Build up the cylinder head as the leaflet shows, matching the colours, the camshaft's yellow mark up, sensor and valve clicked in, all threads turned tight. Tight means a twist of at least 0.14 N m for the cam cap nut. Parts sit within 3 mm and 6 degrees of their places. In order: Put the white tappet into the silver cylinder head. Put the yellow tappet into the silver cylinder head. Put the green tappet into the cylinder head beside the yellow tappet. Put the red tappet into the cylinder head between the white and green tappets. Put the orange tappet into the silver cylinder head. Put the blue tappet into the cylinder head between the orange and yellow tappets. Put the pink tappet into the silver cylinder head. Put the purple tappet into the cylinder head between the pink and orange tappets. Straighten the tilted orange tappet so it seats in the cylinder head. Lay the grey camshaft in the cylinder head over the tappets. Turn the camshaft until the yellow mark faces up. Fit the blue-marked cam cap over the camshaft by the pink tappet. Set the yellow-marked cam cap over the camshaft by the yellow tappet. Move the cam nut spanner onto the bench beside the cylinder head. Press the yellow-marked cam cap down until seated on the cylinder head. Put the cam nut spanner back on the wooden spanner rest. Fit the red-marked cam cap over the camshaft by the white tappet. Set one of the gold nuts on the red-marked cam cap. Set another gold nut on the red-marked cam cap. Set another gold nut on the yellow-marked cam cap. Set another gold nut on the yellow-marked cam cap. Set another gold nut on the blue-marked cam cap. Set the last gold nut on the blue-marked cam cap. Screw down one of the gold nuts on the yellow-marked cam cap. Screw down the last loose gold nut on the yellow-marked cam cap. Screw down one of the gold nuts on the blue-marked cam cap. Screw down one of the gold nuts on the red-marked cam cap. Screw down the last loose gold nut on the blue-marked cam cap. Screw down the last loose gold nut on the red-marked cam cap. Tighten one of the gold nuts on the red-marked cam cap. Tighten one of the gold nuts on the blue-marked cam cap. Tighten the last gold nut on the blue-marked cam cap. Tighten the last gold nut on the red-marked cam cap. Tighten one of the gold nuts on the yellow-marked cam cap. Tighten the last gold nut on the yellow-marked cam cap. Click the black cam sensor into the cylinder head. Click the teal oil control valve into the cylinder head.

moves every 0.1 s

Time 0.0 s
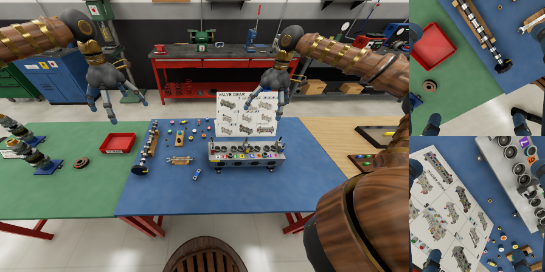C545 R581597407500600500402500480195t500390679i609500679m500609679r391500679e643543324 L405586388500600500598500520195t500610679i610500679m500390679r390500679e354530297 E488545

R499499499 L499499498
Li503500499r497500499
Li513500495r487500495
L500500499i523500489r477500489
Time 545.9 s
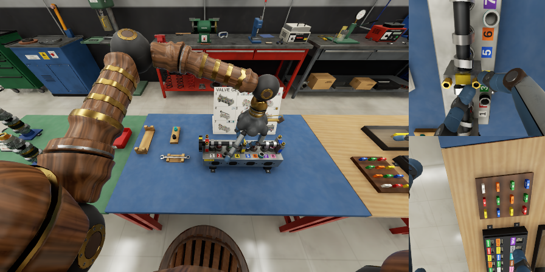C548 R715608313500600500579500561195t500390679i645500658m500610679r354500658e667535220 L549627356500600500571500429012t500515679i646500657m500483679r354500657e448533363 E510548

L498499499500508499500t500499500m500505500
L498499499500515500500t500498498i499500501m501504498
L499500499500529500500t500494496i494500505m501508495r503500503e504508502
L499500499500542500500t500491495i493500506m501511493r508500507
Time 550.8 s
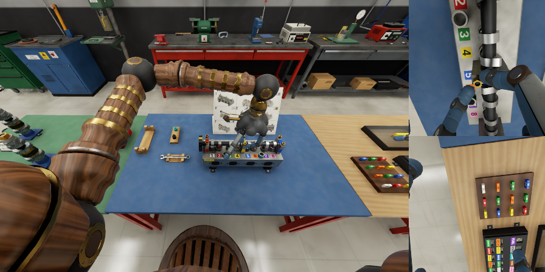C548 R715608313500600500579500561195t500390679i645500658m500610679r354500658e667535220 L549627356500600500430500571018t500519678i637500665m500481678r363500665e445551368 E510548

L499499499500453500500i508500493r492500493e503493499
L499499499500454499500r495500495
L499499499500454500500i505500496r498500498e503494499
L498499499500454500500r495500496
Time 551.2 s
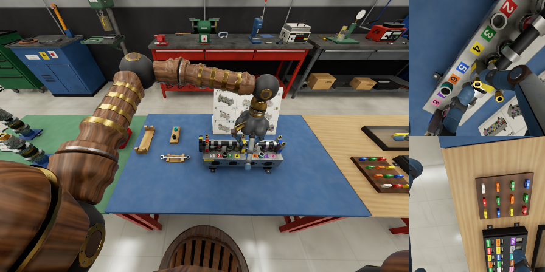C548 R715608313500600500579500561195t500390679i645500658m500610679r354500658e667535220 L549627356500600500400500508018t500519678i642500661m500481678r359500662e446548367 E510548

L499499500500454500500r495500496e503494499
L499499500500454499500i501500499
L499499499500453499500r499500499e504492498
L498500498500452500500r499500499
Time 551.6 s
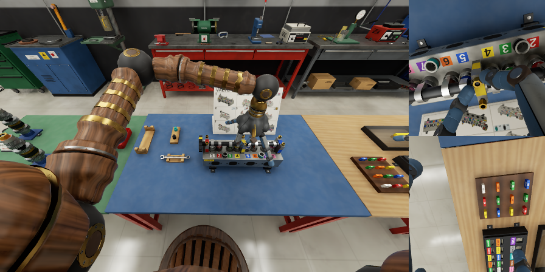C548 R715608313500600500579500561195t500390679i645500658m500610679r354500658e667535220 L549627356500600500420500441018t500519678i646500657m500481678r355500659e446544366 E510548

L499499499500452500500e504491498
L499499499500452500500
L499499499500452499500e503492498
L498499499500452499500
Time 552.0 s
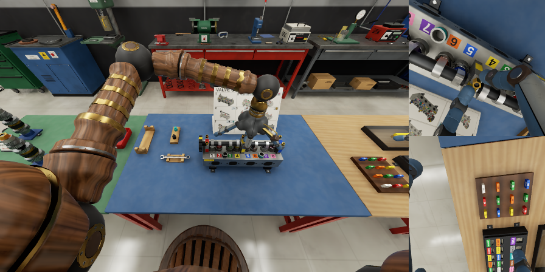C548 R715608313500600500579500561195t500390679i645500658m500610679r354500658e667535220 L549627356500600500481500402018t500519678i646500658m500481678r355500659e446540365 E510548

L498499499500452500500e502491498
L499500499500452500500e506489497
L499500499500452500500
L499500499500455499500e504491497
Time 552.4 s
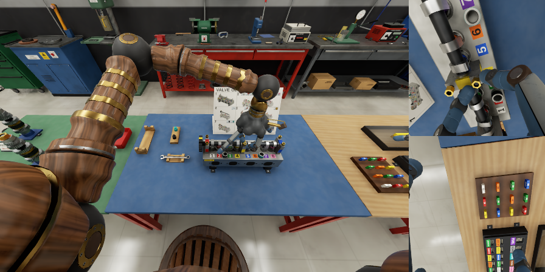C548 R715608313500600500579500561195t500390679i645500658m500610679r354500658e667535220 L549628356499600500552500414018t500519678i646500658m500481678r355500659e447535364 E510548

L498500500500470499500
hold
L499499499500498500500
hold
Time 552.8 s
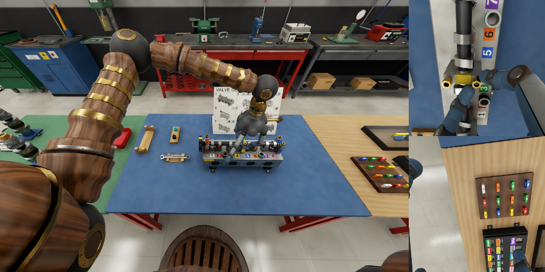C548 R715608313500600500579500561195t500390679i645500658m500610679r354500658e667535220 L549628356500600500573500432018t500519678i646500658m500481678r355500659e447533364 E510548

hold
L498500499500502500500t500499500m500501500
Lt500496500m500504500
L499499499500502500500
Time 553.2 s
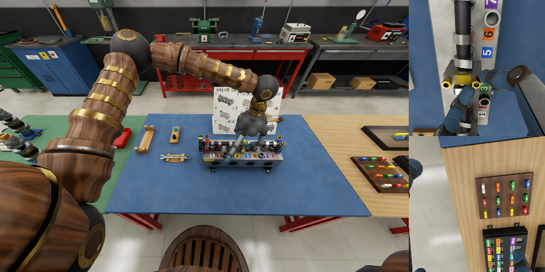C548 R715608313500600500579500561195t500390679i645500658m500610679r354500658e667535220 L549628356500600500572500430016t500518679i646500658m500482679r355500659e447533364 E510548

L499499499500503500500t500496500m500504500
L499499499500508500500t500496500m500505500
L499499499500515499500t500499500m500502499
L499499499500529499500t500497497i498500502m501506496r500500499e501508502
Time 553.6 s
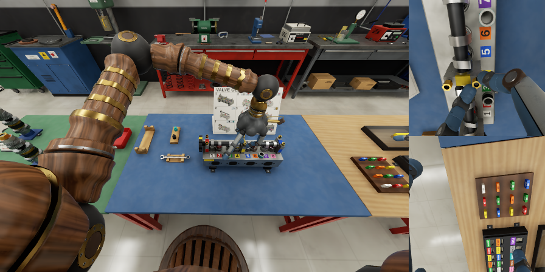C548 R715608313500600500579500561195t500390679i645500658m500610679r354500658e667535220 L549627356500600500562500422011t500515679i646500658m499484680r355500659e447535364 E510548

L499500499500542500500t500494496i494500505m501511493r504500503
L499500499500547500500t500492496i493500506m501512493r508500506e501514504
L499499499500548500500t500493496i492500506r507500506
L499499499501548500500i492500506r505500503e501512503
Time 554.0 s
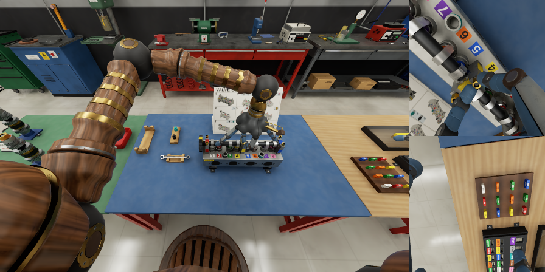C548 R715608313500600500579500561195t500390679i645500658m500610679r354500658e667535220 L549628356500600500499500400009t500514678i639500663m499485678r367500668e446540365 E510548

L499499499500548500500i492500506r502500502e502510502
L499498499500548500500i492500505m501511494r503500502
L499499499500548500500i492500505r507500504e502510502
L499499498500548500500i492500505r506500504
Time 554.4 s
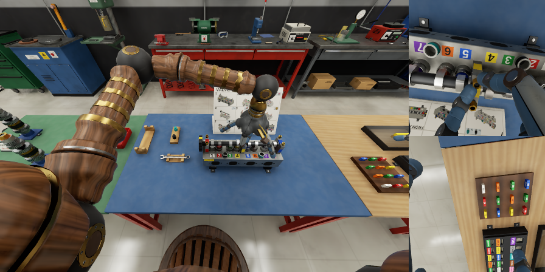C548 R715608313500600500579500561195t500390679i645500658m500610679r354500658e667535219 L549628356500600500432500426009t500514678i629500670m499486678r371500671e446544366 E510548

L499498498500548500500i492500505e503510502
L499499499500548500500i492500504m502511494r504500502
L499499499500548500500i495500502r501500500e504507501
L499498499501547500500
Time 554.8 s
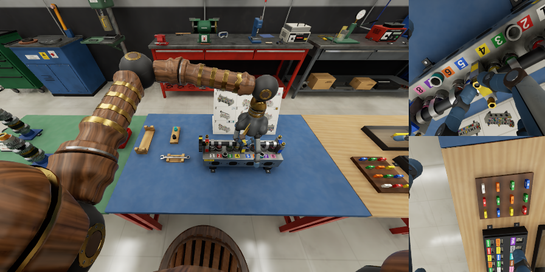C548 R715608313500600500579500561195t500390679i645500658m500610679r354500658e667535219 L549628356500600499400500491009t500514678i620500675m499486678r377500674e445548367 E510548

L499498498501547500500i496500502r502500501e503507501
L499499498500548500500r504500502
L499499498500548500500e503507501
L499498499500548500500
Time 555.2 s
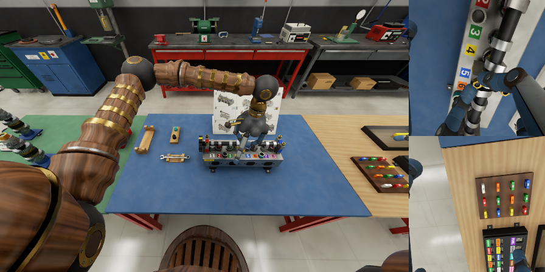C548 R715608313500600500579500561195t500390679i645500658m500610679r354500658e667535219 L549628356500600500419500559009t500515678i616500677m500486678r379500675e445551367 E510548

L499498498500548500500r503500501e502507501
L499499498500548500500
L498498499500548500500e501507501
L498498499500548500500m501509495r503500501e503503500
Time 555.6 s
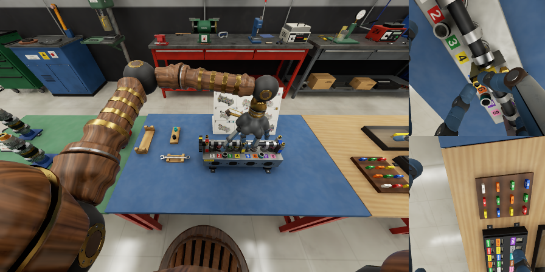C548 R715608313500600500579500561195t500390679i645500658m500610679r354500658e667535219 L549628356500600500480500598009t500515678i616500677m500486678r382500676e445554368 E510548

L499499499500548500500
L499498499500548500500e501507501
L498498499500548499500
L498499499500548499500e502503500
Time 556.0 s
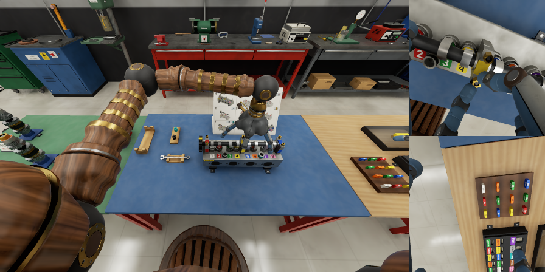C548 R715609313500600500579500561195t500390679i645500658m500610679r354500658e667535219 L549629356500600499551500586009t500515678i616500677m501486678r385500677e445557368 E510548

L499499499501547500500
L499498499501545500500
L499498499500532500500
L499499499500513500500e502500500
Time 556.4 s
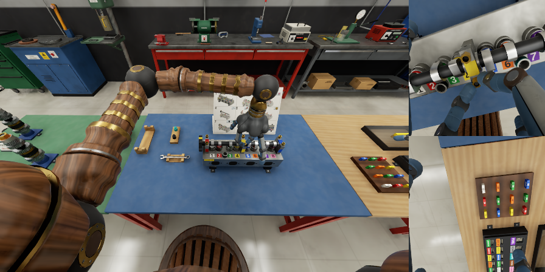C548 R715608313500600500579500561195t500390679i645500658m500610679r354500658e667535220 L549628356500600500592500540009t500515678i616500677m501486678r385500677e445558368 E510548

Lm499510494
hold
Lm499509495
L499498499500498500500t500497498m500504498
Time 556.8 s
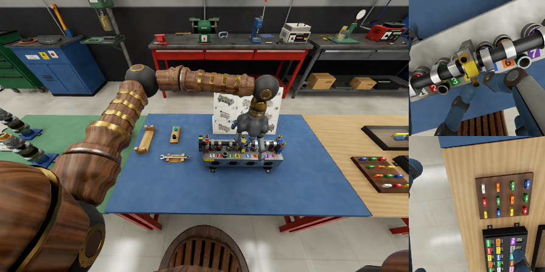C548 R715608313500600500579500561195t500390679i645500658m500610679r354500658e667535220 L549628356500600500592500538008t500514678i616500677m501486678r385500677e445557368 E510548

L499497499500494500500t500501500m500499500
L499497499500485500500t500501500m500499500
L499497499500474499500t500502500m500498500e501498500
L498499499500464500500t500502500m500498500
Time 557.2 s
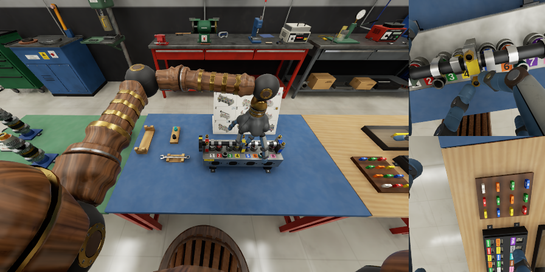C548 R715608313500600500579500561195t500390679i645500658m500610679r354500658e667535220 L549627356500600500581500558012t500516678i616500677m501484678r385500677e445557368 E510548

L498499499500457500500e502497500
L499500499500454500500t500501500i511500494m500498500r489500494e504494499
L499499500500453500500
L499499499500452500500t500501500i517500490m499499500r485500492e503496499
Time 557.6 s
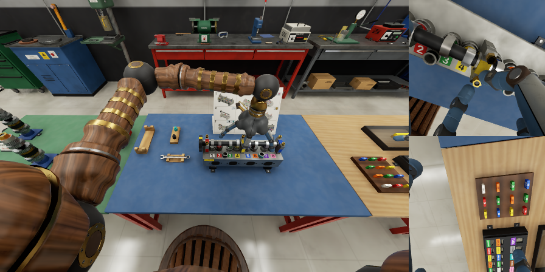C548 R715608313500600500579500561195t500390679i645500658m500610679r354500658e667535220 L549627356500600500527500596016t500518678i623500674m501482678r377500673e445555368 E510548

L499498499500452500500i516500490m499499500r486500492
L498499499500453500500t500501501i515500490r487500491e502496500
L498500499500453500500i511500491r487500490
L499500499500453500500i507500494r490500492e504493499
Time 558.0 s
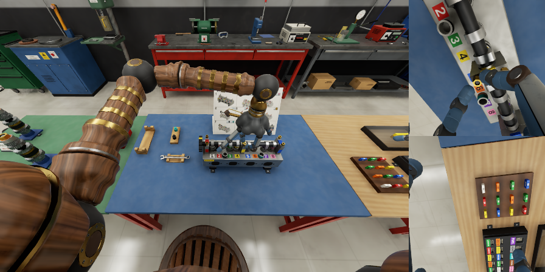C548 R715608313500600500579500561195t500390679i645500658m500610679r354500658e667535220 L549628356500600500456500590018t500519679i642500661m500482678r361500663e445553368 E510548

L499500499500453500500i504500496
L499498500500453500500i503500497e503494499
L499499499500453500500i505500496
L498499499500453500500i503500497r499500499e503494499
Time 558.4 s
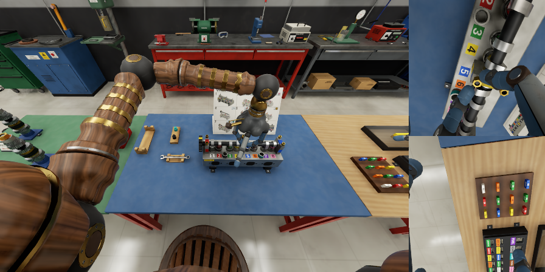C548 R715608313500600500579500561195t500390679i645500658m500610679r354500658e667535220 L549627356500600500407500538018t500519679i641500662m500481678r355500658e445550367 E510548

L498499499500453500500
L499499499500453499500i505500496e501494499
L499499499500453499500i503500497
L499499499500453500500e505491498
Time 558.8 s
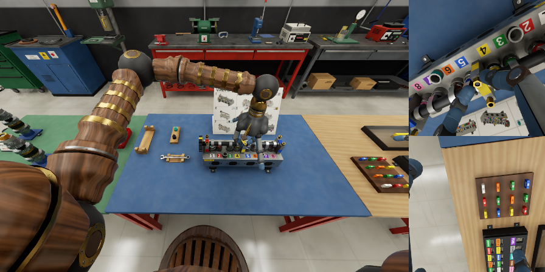C548 R715608313500600500579500561195t500390679i645500658m500610679r354500658e667535220 L549627356500600500405500467018t500519679i642500661m500481678r354500658e445546367 E510548

L499499499500453500500i505500496
L499499499500453500500i505500496e503494499
L498500500500453500500e504492498
L498501500500453500500i503500497
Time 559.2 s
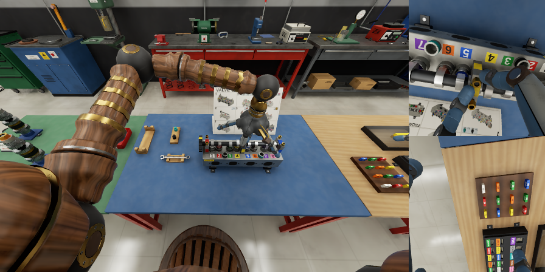C548 R715608313500600500579500561195t500390679i645500658m500610679r354500658e667535220 L549627356500600500451500413018t500519679i644500659m500481678r354500657e446542366 E510548

L499500499500456499500e504493498
L499499499500472499500
L499499499500490500500
hold
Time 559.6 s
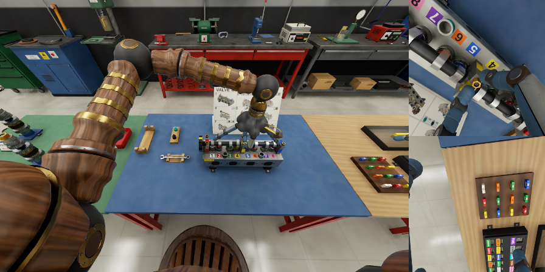C548 R715608313500600500579500561195t500390679i645500658m500610679r354500658e667535220 L549628356500600500492500400018t500519679i646500658m500481678r354500657e446539365 E510548

hold
L499500499500501499500t500497500m500501501
L499499498500502499500t500495500m500504501
L498499498500502500500t500494500
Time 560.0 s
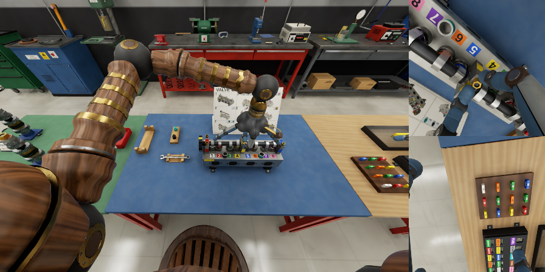C548 R715608313500600500579500561195t500390679i645500658m500610679r354500658e667535220 L549628356500600500491500400014t500516679i646500658m500482679r354500657e446540365 E510548

L498500499500503500500t500494500m500506500
L499500499500508500500t500494500m500501499
L499500499500516500500t500497498i499500501m500506497r501500501
L499500499500529500500t500494495i495500505m501511494r505500504e501508502
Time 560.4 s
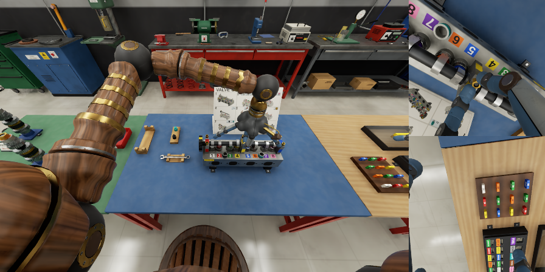C548 R715608313500600500579500561195t500390679i645500658m500610679r354500658e667535220 L549627356500600500478500403009t500513680i646500658m499483680r354500658e446541366 E510548

L499500500500541500500t500492494i492500506m501515492r508500506
L499500499500547500500i492500506r508500506e502510502
L499499499500548500500i492500506r508500506
L499499499500548500500i492500506r508500506e502510502
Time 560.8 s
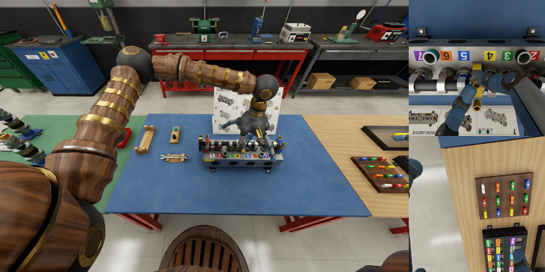C548 R715608313500600500579500561195t500390679i645500658m500610679r354500658e667535220 L549628356500600500422500438008t500513679i637500665m499485679r363500664e446545366 E510548

L499499499500548500500i492500505r508500505
L499499499500548500500i492500505r508500505e503507501
L499499499501547500500i492500505m502512493r508500505
L499499499501547500500i492500505r508500504e503507501
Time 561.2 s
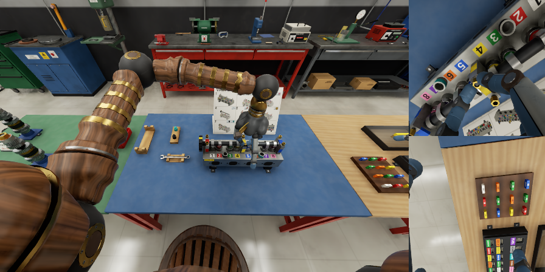C548 R715608313500600500579500561195t500390679i645500658m500610679r354500658e667535220 L549627356500600500400500506008t500513679i627500671m500486679r373500671e445548367 E510548

L499499499500548500500i491500505r508500504
L500499499500548500500r507500504e503508501
L499499498500548500500
L499499498500548500500i497500501m501512494r505500503e502507501
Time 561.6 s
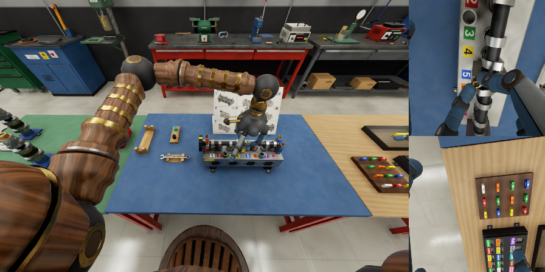C548 R715607313500600500579500561195t500390679i645500658m500610679r354500658e667535220 L549627356500600500430500571008t500513679i619500676m500486679r381500675e445551367 E510548

L500499498500547500500
L500499498500547500500e502507501
L499499498500548499500
L499499498500548500500e501507501
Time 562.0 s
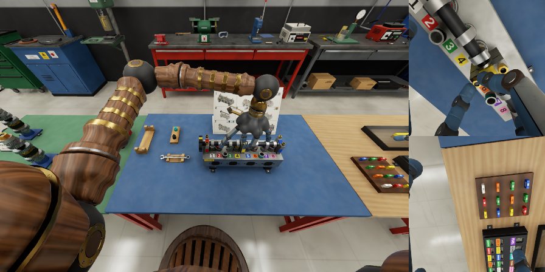C548 R715608313500600500579500561195t500390679i645500658m500610679r354500658e667535219 L549628356500600500494500600008t500514679i616500677m501486679r384500677e445554368 E510548

L499499498500548500500e504503500
L499500498500548500500
L499499498500548500500e501507501
L499499498500548500500
